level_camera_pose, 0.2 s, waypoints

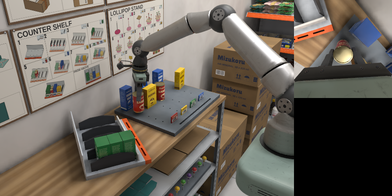R -61 577 1160, -11 99 -2, -17 0 99, 52. Base. Camera 688, -1 45 89, 100 3 0
R485644540489599498483500599052 B500500500

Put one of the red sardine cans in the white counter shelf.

R484638537490599497470500596044
